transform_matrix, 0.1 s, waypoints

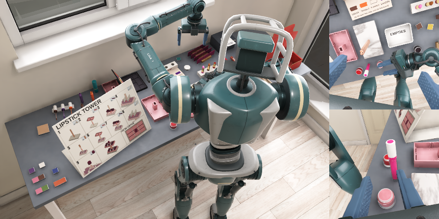R 321 86 96, -62 69 -37, 73 68 5, 38. L 467 116 373, 0 0 -100, 0 -100 0, 110. Base. Camera -686 321 1366, 60 -5 -80, -4 -100 2
right matrix: -0.289 0.729 -0.621 0.321 0.238 0.682 0.691 0.086 0.927 0.052 -0.370 0.096; gripper: 0.038
left matrix: 1.000 0.000 -0.001 0.467 0.000 -1.000 0.000 0.116 -0.001 0.000 -1.000 0.373; gripper: 0.110
base: 0.000 0.000 0.000

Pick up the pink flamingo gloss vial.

right matrix: -0.210 0.747 -0.631 0.320 0.217 0.665 0.715 0.108 0.953 0.013 -0.301 0.078
